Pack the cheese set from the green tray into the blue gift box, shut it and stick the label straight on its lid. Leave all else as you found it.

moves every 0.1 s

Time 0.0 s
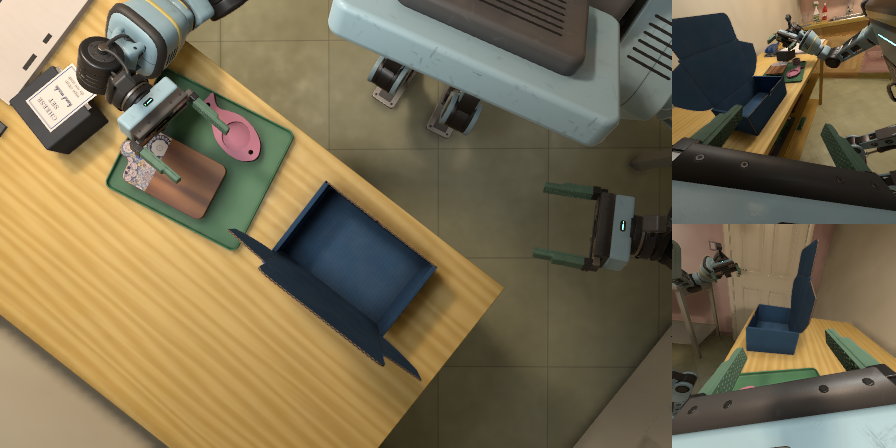C592 R438712280575511435442463427110e435750366 L577710253406529518529538588110e679737282

hold
R500497500e498495503 L500497500
R500489500e495485508 L500490500e500492500
R500481501e494475510 L500482501e500484499
R500475501e494471509 L500476501499500500500e500479498
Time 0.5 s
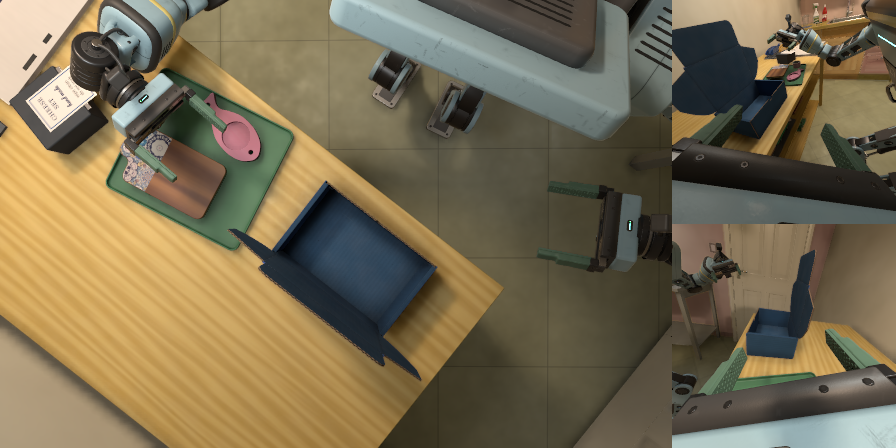C592 R438706280575511435442463427110e433744369 L577704253406529518529539588110e679733282

R500474500499500500500e495471507 L500474500e500477497
R500477500e497473505 L500477499e500478499
R500480500e498474505 L500479500e500479500
R500485500501500500500e499476506 L500483500e500482502
R499492500e500481506 L500491499501500500500e500487504
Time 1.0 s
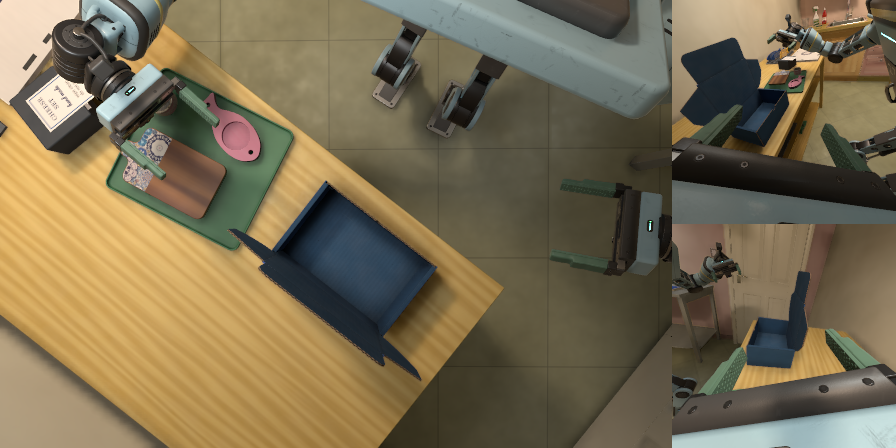C592 R438694280575511435442463427110e432729372 L577692253406529518528539587110e679721281

R500500499e500491504 L500499499
R500502499
hold
hold
hold
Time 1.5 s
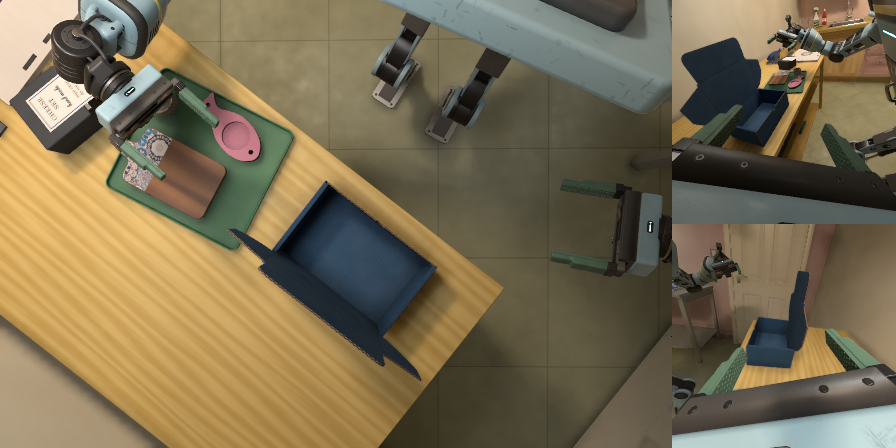C592 R438695280575511435442463427110e432726373 L577693253406529518528538588110e679720282

B504502495
B515507482
B529512466
B537515457
B535514459
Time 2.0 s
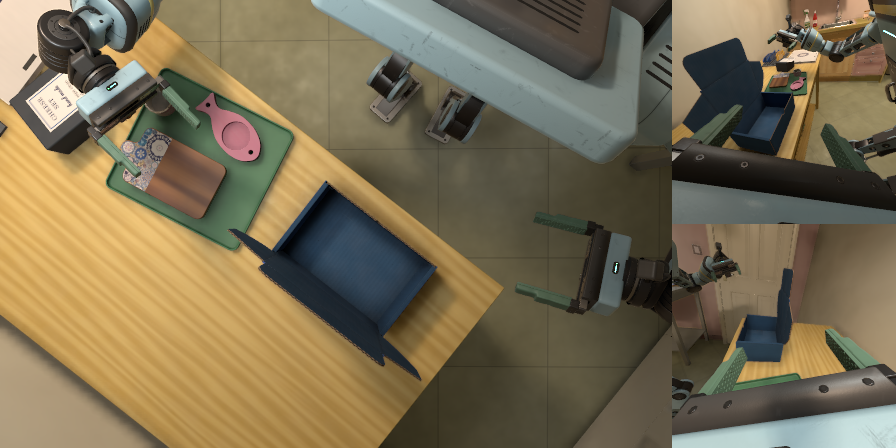C592 R428695280567511427435463434110e431726374 L563693238408529528537538584110e670720261

B524510471
hold
hold
hold
hold
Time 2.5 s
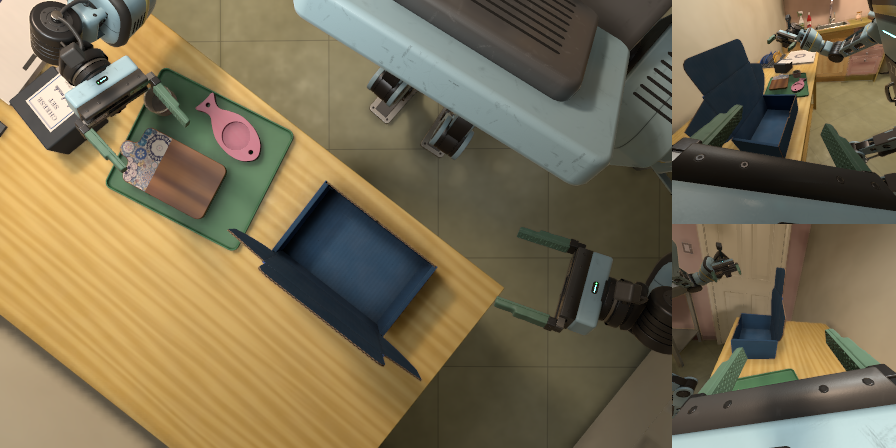C592 R425695281565511425433463436110e431726374 L559692235409529531540539583110e663720250

hold
hold
hold
hold
hold
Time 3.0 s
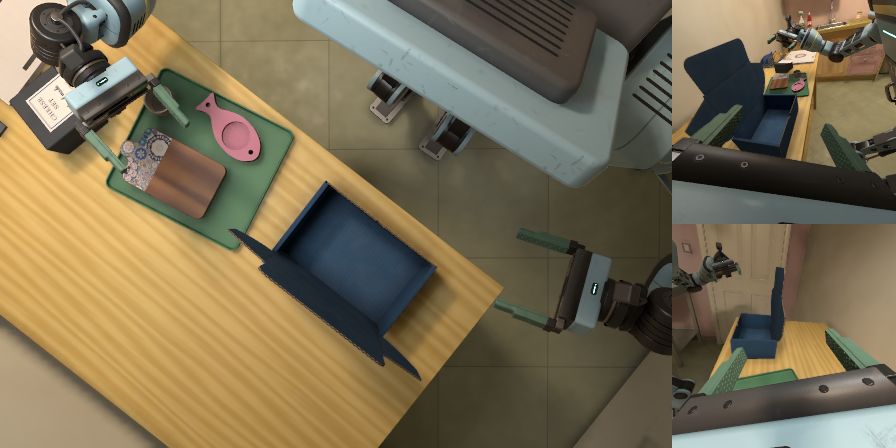C592 R424695281565511425433463436110e431726374 L559692234409529531540538583110e663720250

hold
hold
L500500499499499500500
L499501496498498500500
L498502493496498499500
L498502491495497499500
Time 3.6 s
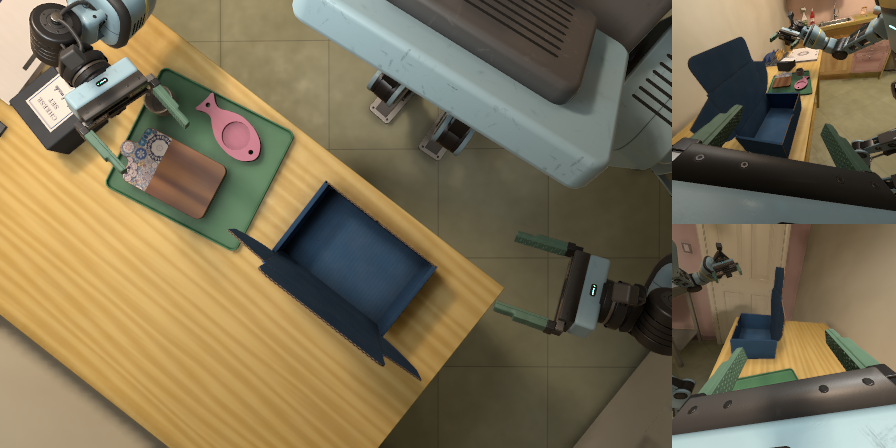C592 R424695281565511425433463436110e431726374 L558693233409530528539541582110e664719249

L497502489494495499500
L497503486492495499500
L497503484490494498500e504490498
L497502481488493498500e505488498
L498501480487493498500e504489498
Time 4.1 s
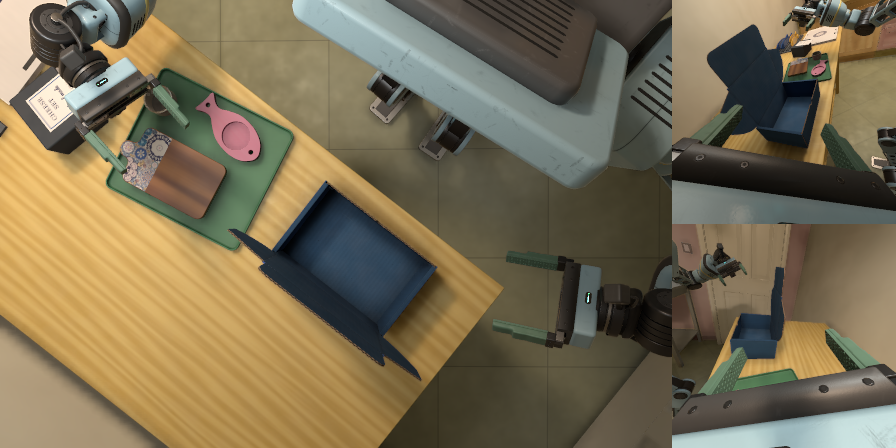C592 R424695281565511425433463436110e431726374 L557694225408536513532554578110e665715248

L498500477486493498500e503489497
L498499475483492498500e503488497
L498497474481492498500e503487497
L498494473480493498500e503486496
L499492472479493497500e502484495
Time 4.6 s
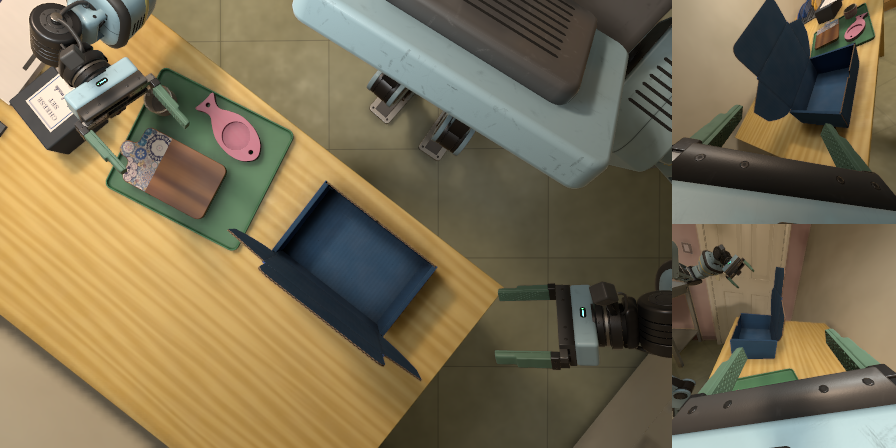C592 R424695281565511425433463436110e431726374 L556693211409540488525576560110e667708246

L499490472477493497500e502484496
L499486473475494497500e502483496
L499483475473494497500e501482496
L498479477471495496500e500481495
L496475480470497496500e499481494
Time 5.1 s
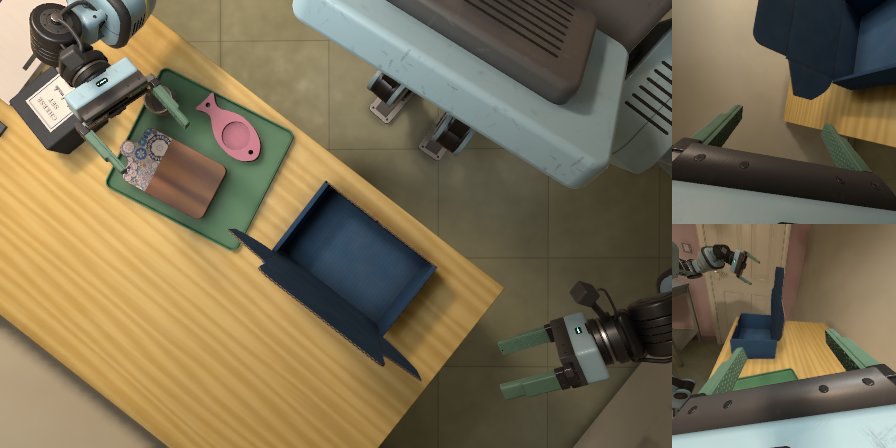C592 R424695281565511425433463436110e431726374 L555685196415533460527594520110e667698244

L494473482469498496500e498478494
L493471486468499495500
L491468492466501494500
L488468498465502494500
L484468504465503494500
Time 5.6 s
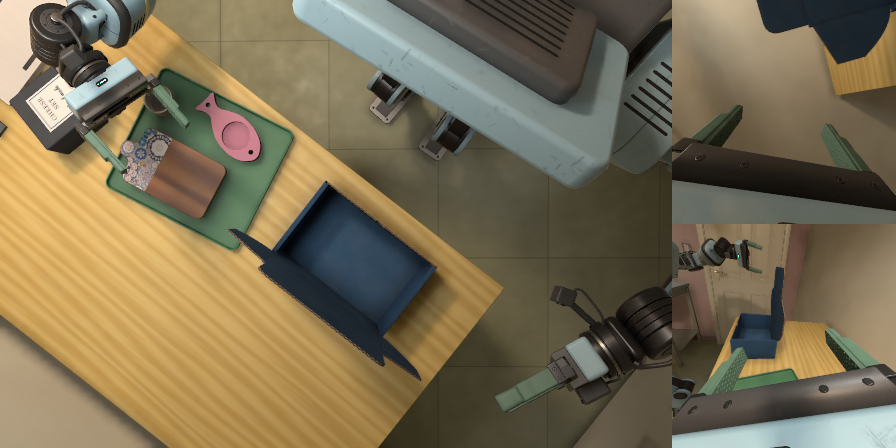C592 R424695281565511425433463436110e431726374 L550669190417511446536585462110e666687241

L481469509464505493500
L479471515463507492500
L478475521463508491500e493479494
L476480526463509490500e490481493
L474485531463510490500e489480493
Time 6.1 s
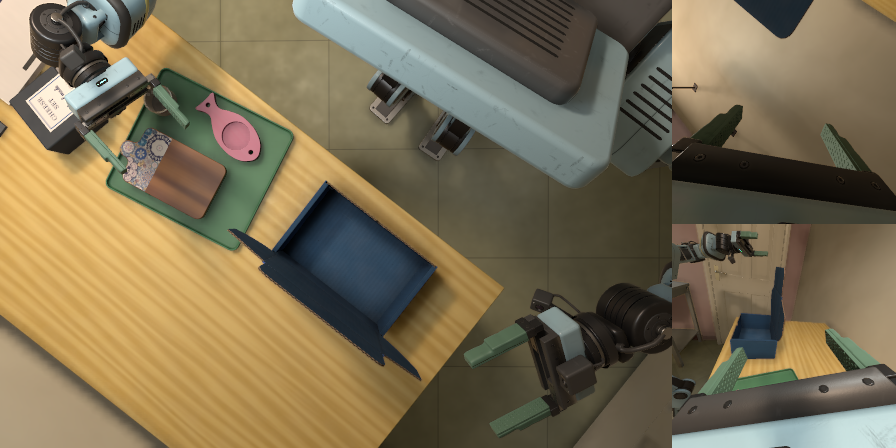C592 R424695281565511425433463436110e431726374 L538654200410491458537532413110e662674237

L473489535463512490500e487479493
L474496537463513489500e488479494
L475504538463513489500e487480494
L476510540463514488500
L478516540464515487500
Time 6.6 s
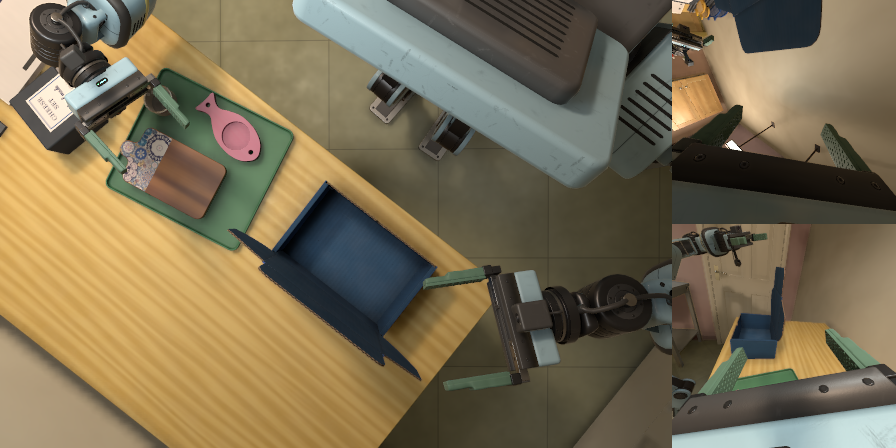C592 R424695281565511425433463436110e431726374 L523653220401493490512460409110e655662234

L481521538464515488500
L484526535465515488500
L486529531466515487500e482483495
L489531528466515487500e482484495
L492536524465515487500
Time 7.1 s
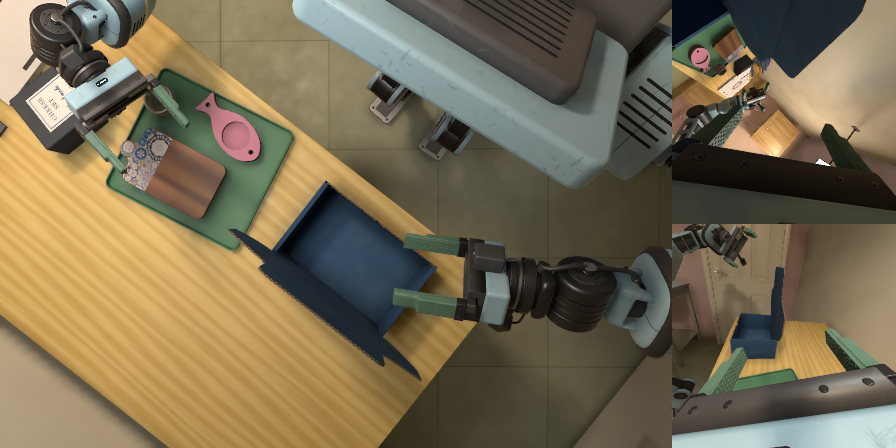C592 R424695281565511425433463436110e431726374 L514667239403519515476414454110e645653231

L494535520467515488500
L496535515469515489500e481489496
L498534510470514489500e481492495
L499532505471513490500e482491496
L499529503471513490500e480488498
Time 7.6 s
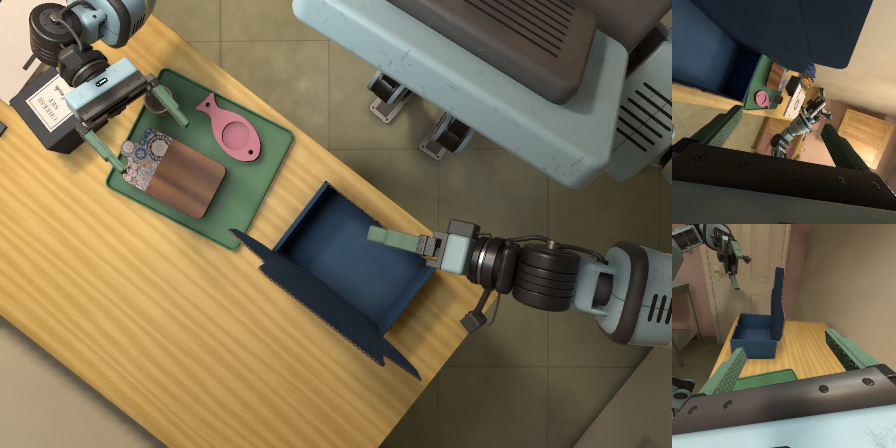C592 R424695281565511425433463436110e431726374 L512686246416550520453414518110e635646229

L499527500472512491500e481490498
L499523497474512492500e483492498
L500521495476511492500e483493498
L499518493477510493500e484493499
L498515493478510494500e484493499
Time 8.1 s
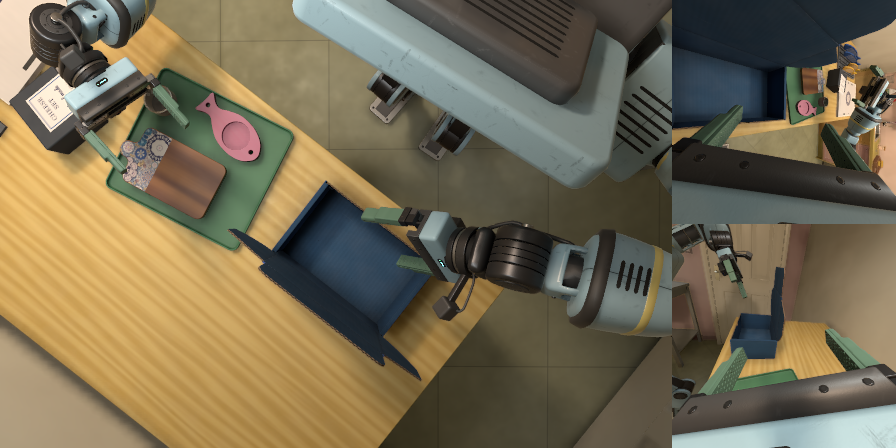C592 R424695281565511425433463436110e431726374 L512699245428569508451443566110e625641228

L497513492479509495500e485494499
L497510492480508496500e486495500
L497508492482508496500e487496500
L496506493484507496500e488496500
L496505493486506497500e489497500
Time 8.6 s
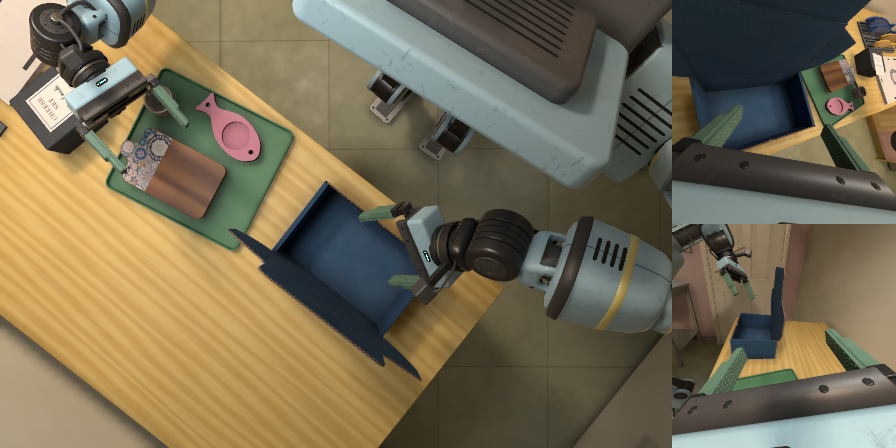C592 R424695281565511425433463436110e431726374 L510704241435575492461475588110e618638227

L496504494487505498500e490498500
L496501495488505498500e492497500
L497501496490504499500e493498500
L497501496492503499500e494499500
L497501498494503499500
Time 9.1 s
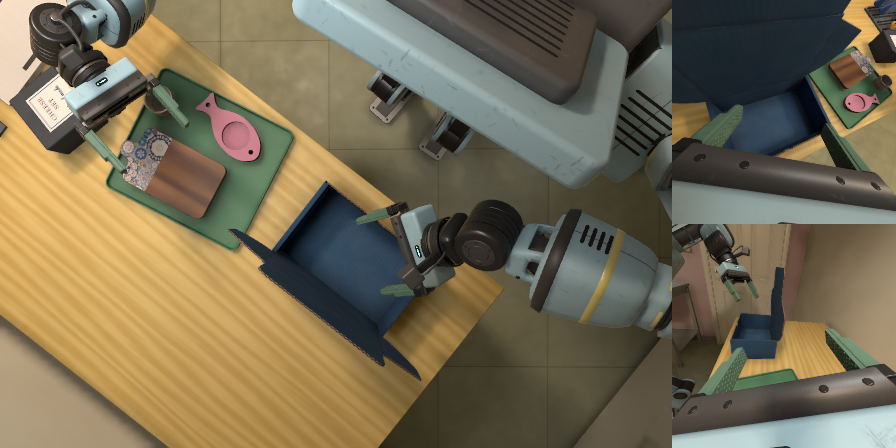C592 R424695281565511425433463436110e431726374 L508706238436575482468495595110e613637227

L498500498496502499500
L499500499497501500500
hold
L500500500
hold
hold
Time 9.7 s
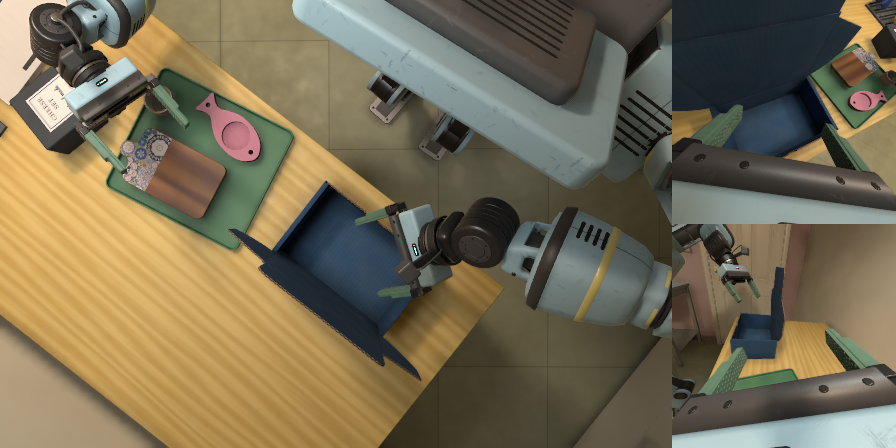C592 R424695281565511425433463436110e431726374 L507706238436574480470500595110e612637227

hold
L501499498
L503498495499499500500
L505497492498498500500
L507496490498498500500
L508495487498497500500e510495505
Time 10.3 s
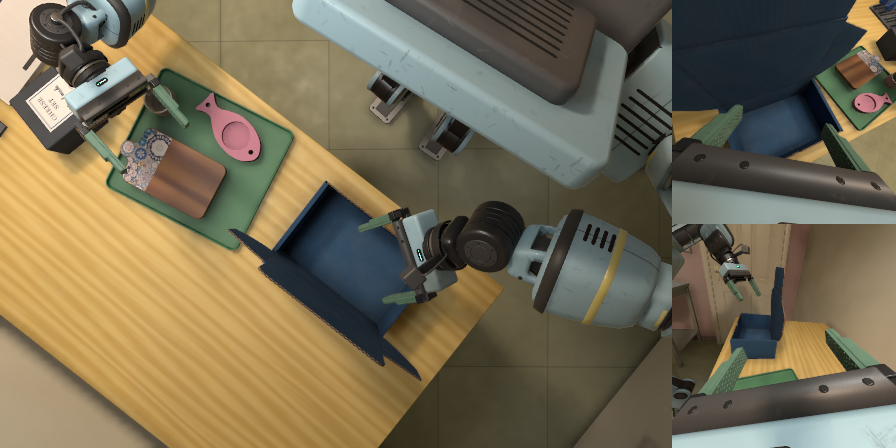C592 R424695281565511425433463436110e431726374 L509705234436574477468502595110e615637228

L511493484498496500500e512493507
L513491482497495500500e515494507
L515491479496495500500e517495507
L518490477496494501500e519496509
L520488476497494501500e522497510
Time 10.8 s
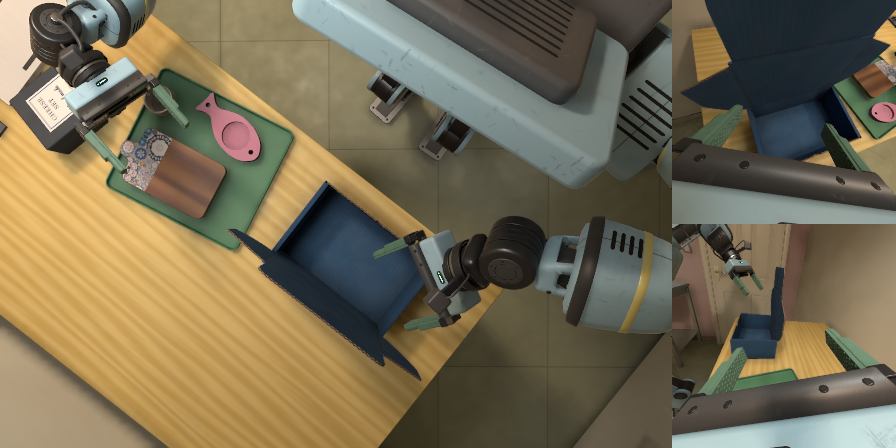C592 R424695281565511425433463436110e431726374 L517700224438572467460507591110e623634232

L522487476497493501500e523498510
L524486476497493501500e524499511
L526487476497493501500e526500512
L528487476497492502500e527502513
L529487478498492503500e528504514
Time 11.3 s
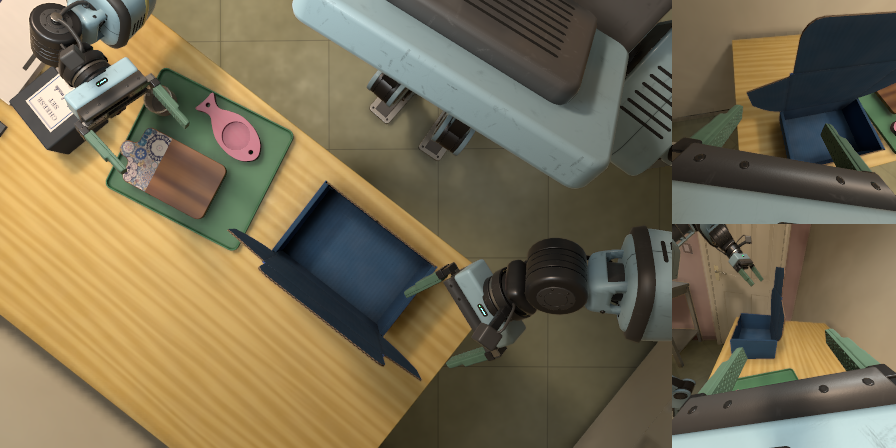C592 R424695281565511425433463436110e431726374 L531693210442568455448511585110e638634238

L530487479499492503500e528507513
L530488481499493503500e528509513
L530491483499493504500e528511513
L529493485500494504500e527515512
L527494487501495504500e526518511
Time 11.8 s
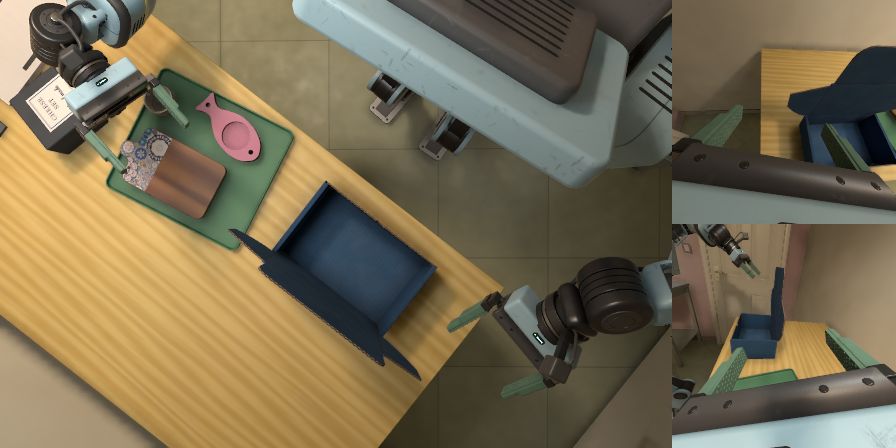C592 R424695281565511425433463436110e431726374 L547687200443563447436508577110e654641245

L525496490501495505500e524520510
L522498492502496505500e522521508
L519500494503497505500e520523506
L515502496503499506500e518525505
L510503499502500506500e515526503
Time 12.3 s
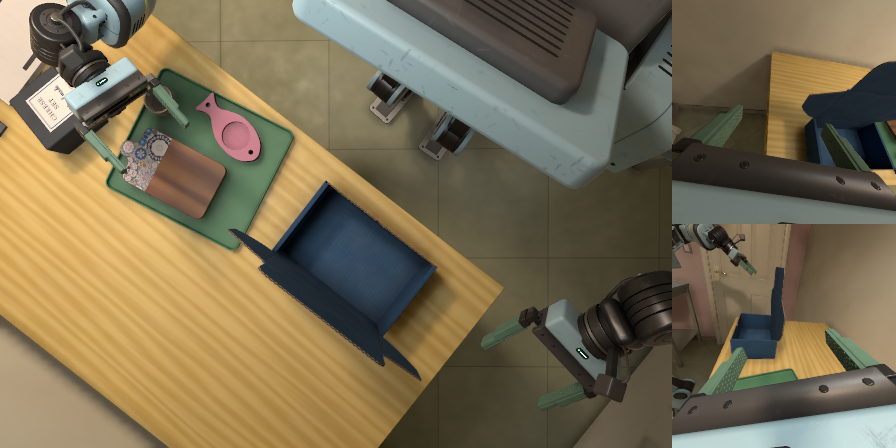C592 R424695281565511425433463436110e431726374 L559686196440559446432498573110e666653250

L506504502503501505500e513528500
L502505503503502505500e509528497
L498505504503504505500e506528495
L494505507502505505500e503527494
L490505509502506505500e500526492
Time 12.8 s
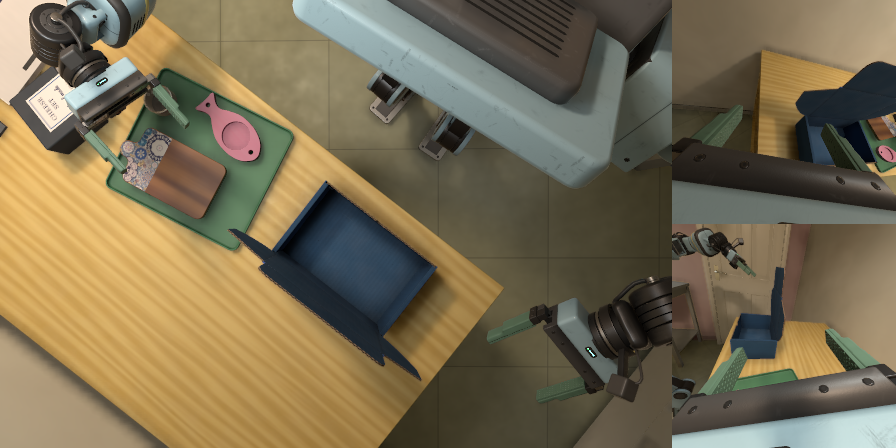C592 R424695281565511425433463436110e431726374 L560688198432555452437487576110e670669248

L486503510502507504500e497524489
L484502511502508504500e494521488
L482502513501508503500e493519487
L481500515500508503500e491516487
L480501516500509502500e489514487
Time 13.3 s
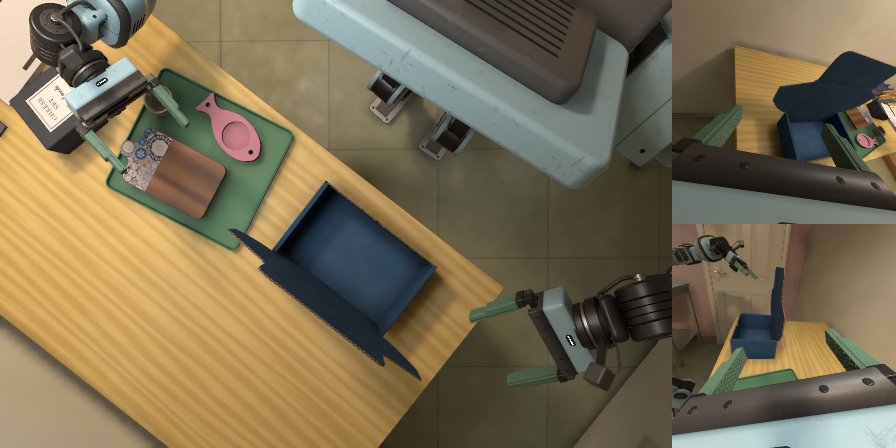C592 R424695281565511425433463436110e431726374 L551690205422551464449481584110e667680241

L480500516499510501500e488513486
Re500498500 L480498517499510501500e487509487
L481499518499509501500e487506486
L481497518497509501500e488503487
L483498517497509500500e487501488
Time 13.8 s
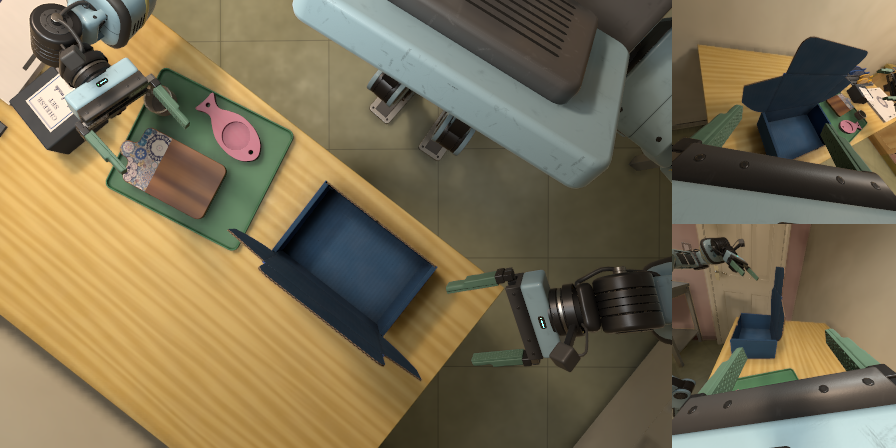C592 R424695281565511425433463436110e431726374 L540689214415549478466482592110e660684234

L484498516497508499500e487500488
L486499516498508499500e486500489
L487498515498508499500e490497491
L488498513497507499500e490495492
L490498512497505499500
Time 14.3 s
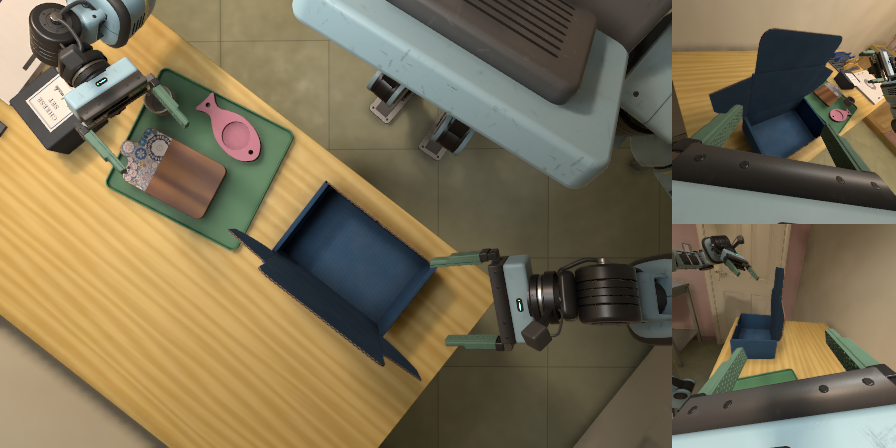C592 R424694281565511425433463436110e431726374 L532688222414549488480488597110e653683228

L492500511498505499500
L493499509498505499500e494496495
L494499508498504499500
L496499506498502499500
L497500505499502499500
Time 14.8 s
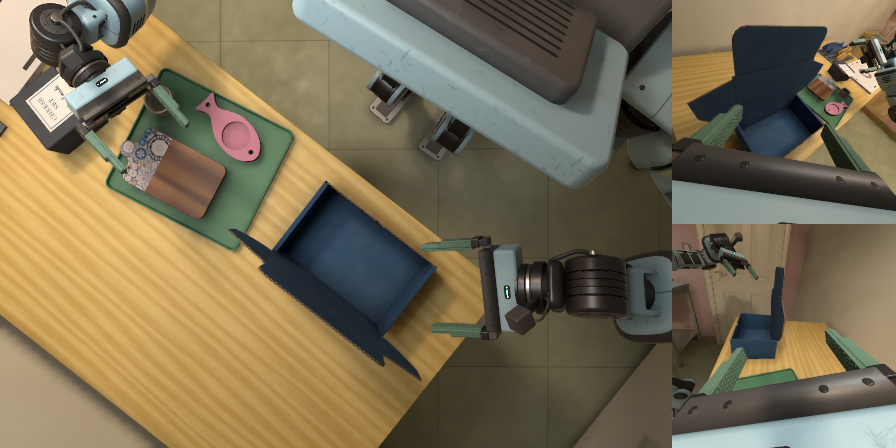C592 R424695281565511425433463436110e431726374 L528688227414551492487492599110e649682226

L498500503
L499500501
hold
hold
R500502501500501502460 L494503502499500500460
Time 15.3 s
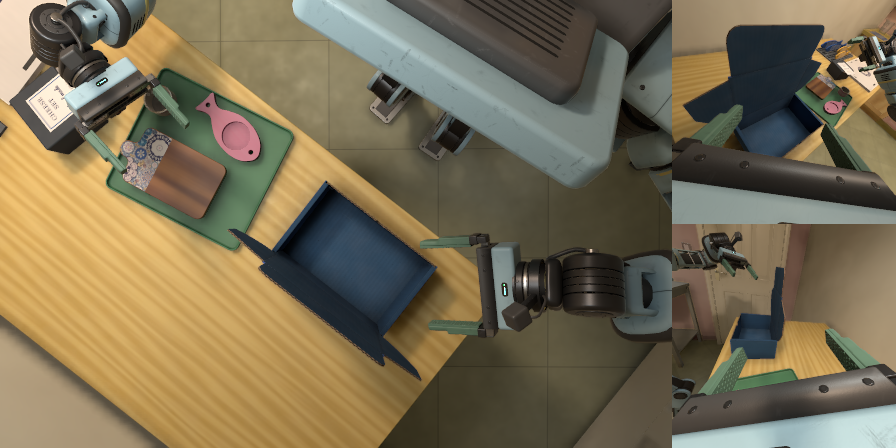C592 R424695281565511425433463436110e431726374 L527688228414551493488493599110e648682225

R499504502499502506460 L487507504499499499460
R498507504498503510460 L475512507500499497460e471499484
R498510506498504514468 L465516511500498496460e458500479
R498512506497505516500 L459519514499497496460e447500479
R497512507497505517500 L458520516500497495460
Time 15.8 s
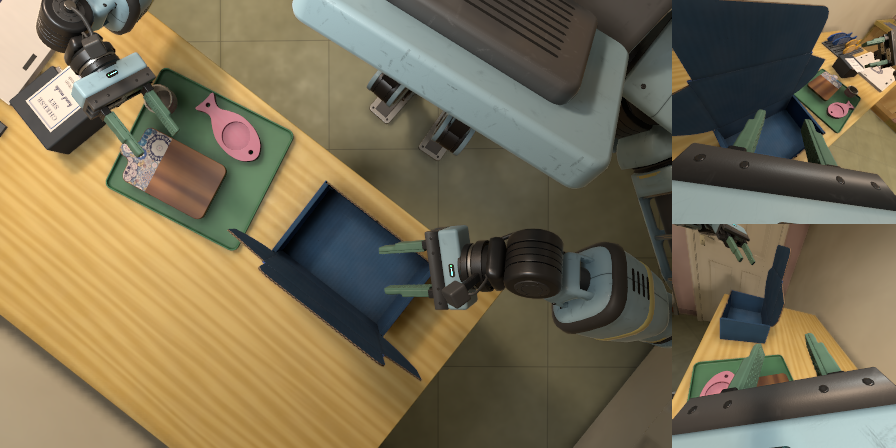C592 R424700283555522420439445443058e432727380 L510696234418556490484494599044e630682216

R497512507497505517500 L458519517500497495460
R498511507497505517500 L459519519499497495463
R498513507497505517500 L459519521499497495500e442501495
R497513507497505518500 L460518523500497496500e441501501
R497514507497505518500 L461517524500497495500e442502505
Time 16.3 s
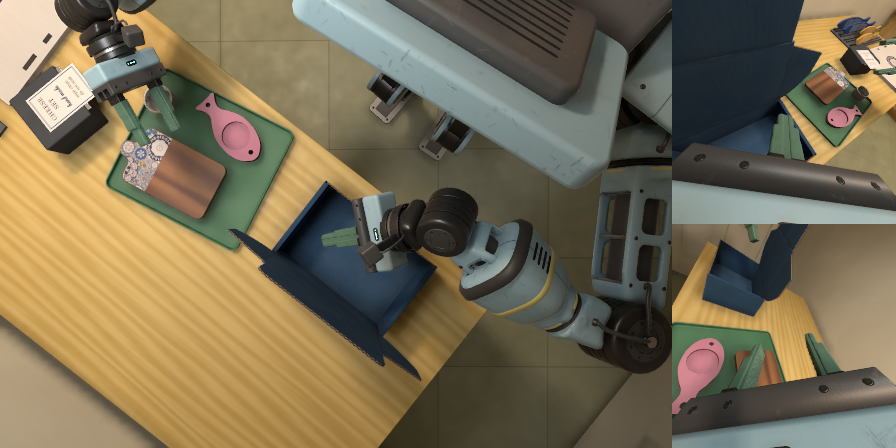C592 R422707287538533414457424452058e435728391 L488707245424564486478496598000e597683212

R497515507497505517500 L461517524500497495500e443500510
R497515507497506517500 L460516525499497495500e444500514
R497515507498506517500 L460517525499498495500e446501518
R497516507498505517500 L461518524500498495500e450502521
R497516507497505517500 L461517522500497496500e453502524
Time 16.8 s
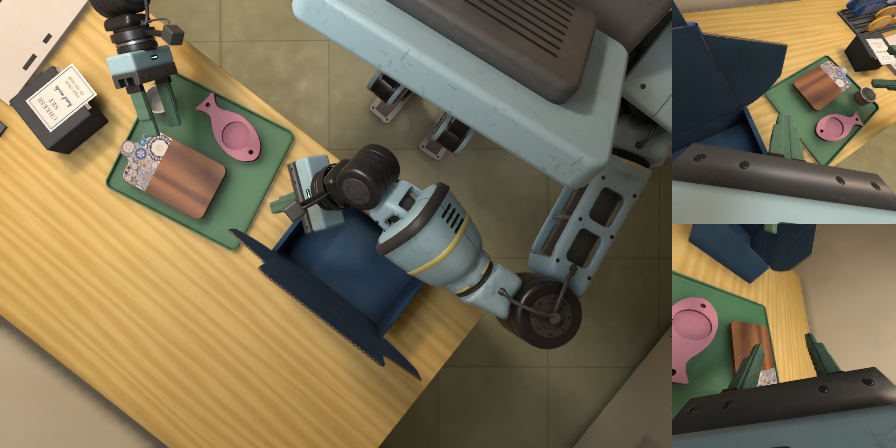C592 R421715291517538409480411459058e440731401 L465716258432571482473499596000e566684221

R497518507497505517500 L460519521500497496500
R497520507497505517500 L459520519499498497500
R497523507497505517500 L458520515
R497527507497506517500e528520512 L457521511500500499500
R498530507497505516500e530521510 L457522507
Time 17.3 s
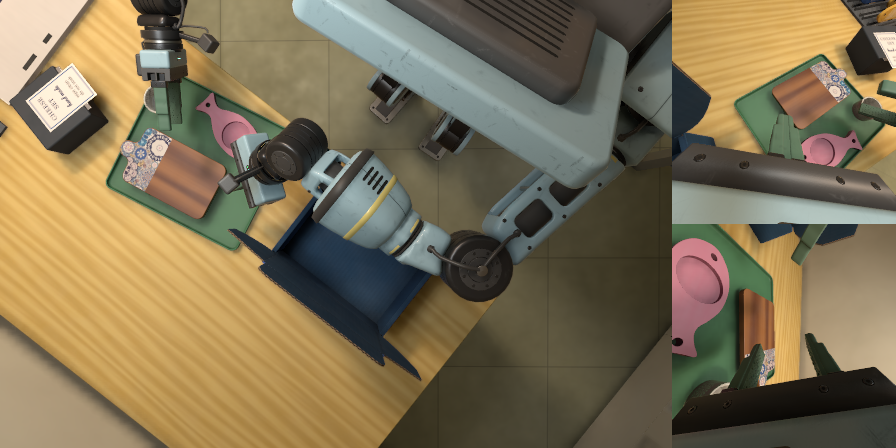C592 R419728295496534406506406466058e452739409 L442728267436574480471501596000e545688236

R498530507498505515500 L459523504
R498524505499504511500 L466525497
R499515503499502507500 L475524492
R500507501499501504500 L485518490
L493512491
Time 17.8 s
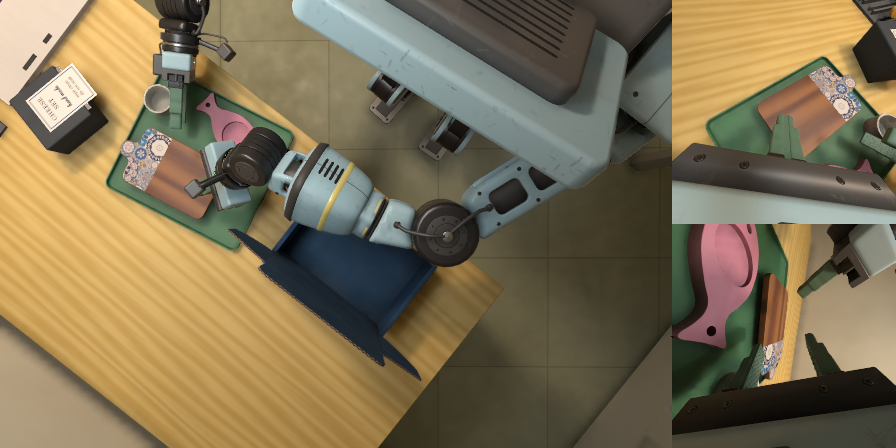C592 R418737297486530406520407468058e462745412 L428740265436574480471500596000e535695248

L497506494
hold
hold
hold
R500498496503501498514 L501503500
R500497492505502497500 L502506500
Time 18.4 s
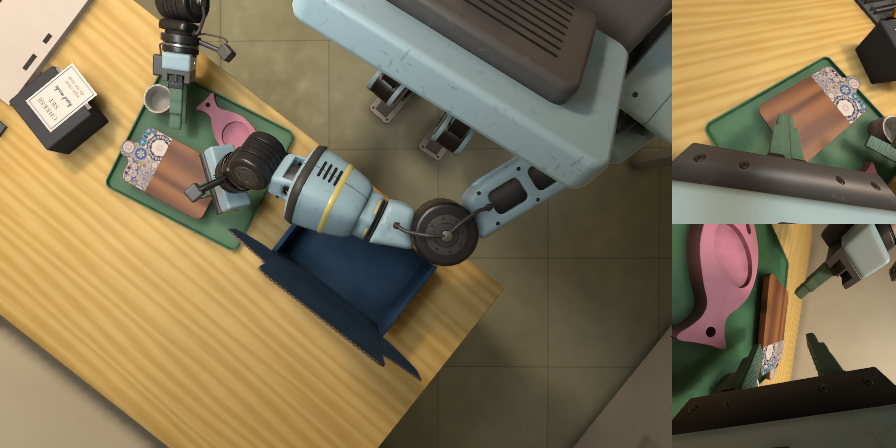C592 R419737296486532406518408466068e461745411 L428741264436574480471500596000e535696248

R500500490504501498500 L503511499
R499504489502501499500 L503515499
R499506491 L502515500
R499505494 L502514500
L501511500
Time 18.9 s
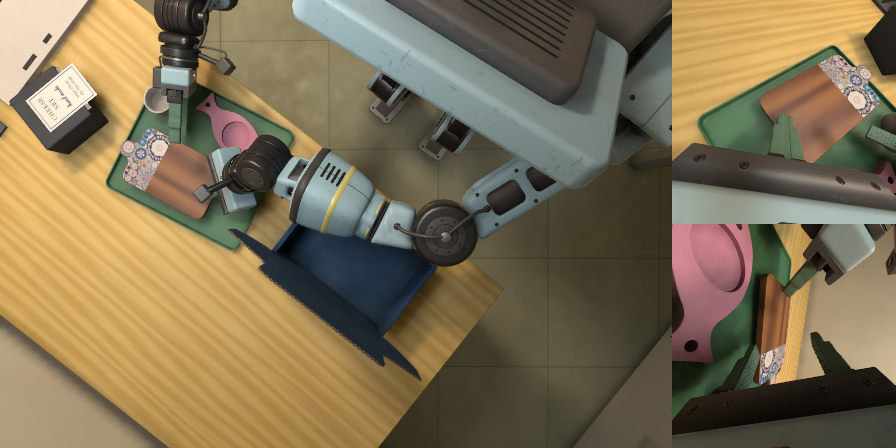C592 R418738291485536408516409462072e458746406 L429748264436574480471500596000e536700248

R500501499 L501510500
L500510500
L499509500
L498506501
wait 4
R498501500
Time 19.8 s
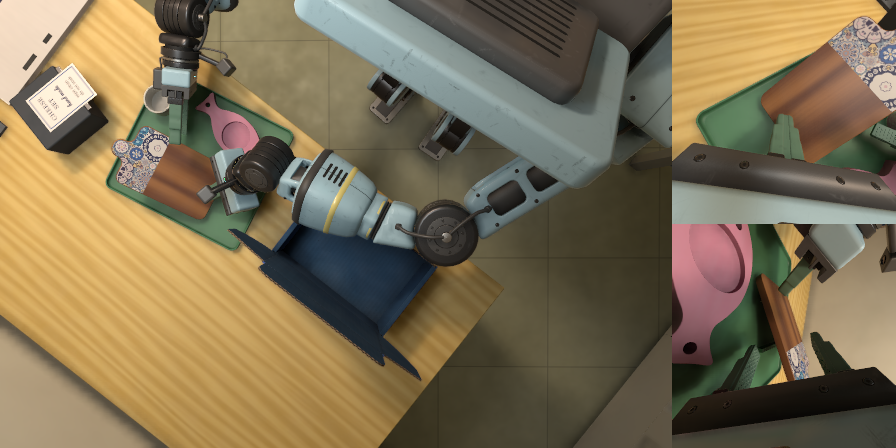C592 R418738291485536408516409462072e458746406 L430750264435574480471500596000e537701248

hold
hold
hold
R499500499500499503496
R499500498500498506500
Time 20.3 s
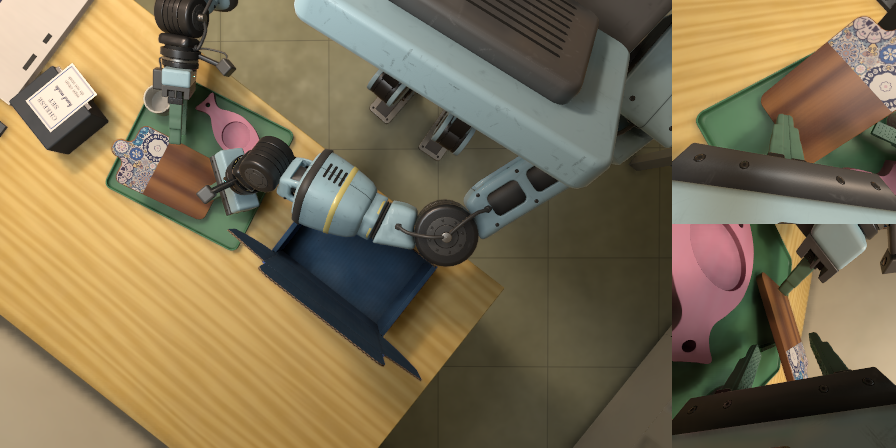C592 R418738291485535408519409462068e458746406 L430750264436574480471501596000e537701248

R499500494500498507496
R499501491499498506500
R498501488499499504496
R496502486
R496502485
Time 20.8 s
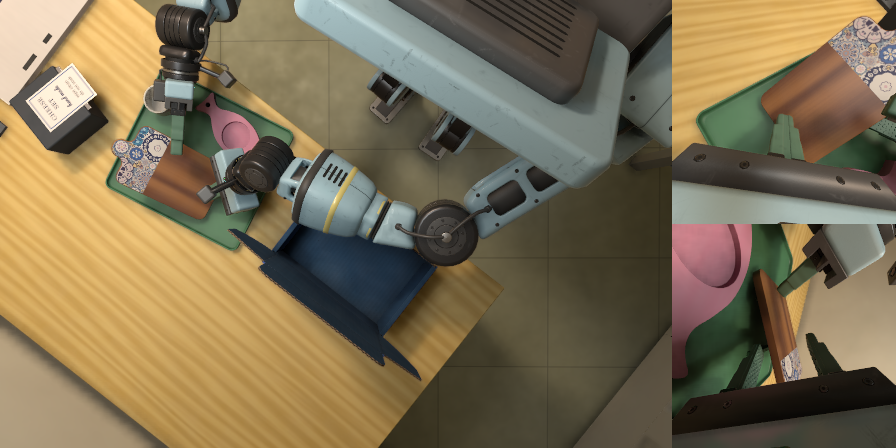C592 R417739285484533407527411464060e457747403 L430750264436574480471501596000e537701248

R497502487
R498502490
R498501494
R498501498500500500497
R499501500500500500497
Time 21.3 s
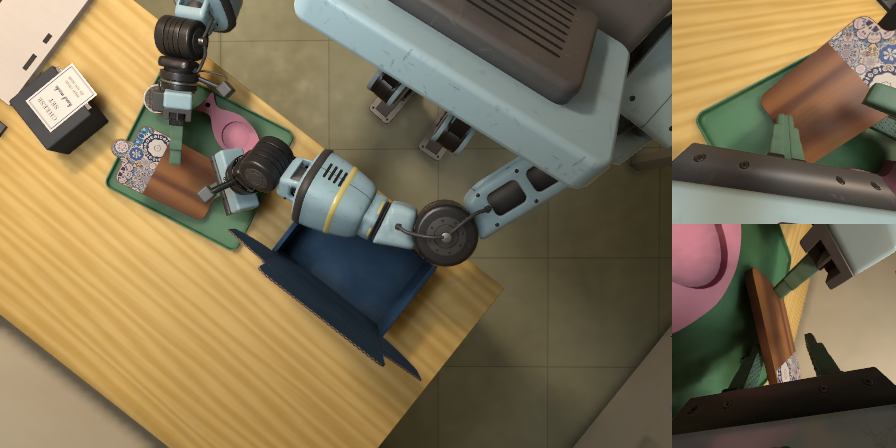C592 R417739281484533407527411464057e455748398 L430750264436574480471500596000e537701248

R499501500
R499501500500500500496
hold
R499501500500500500496
hold
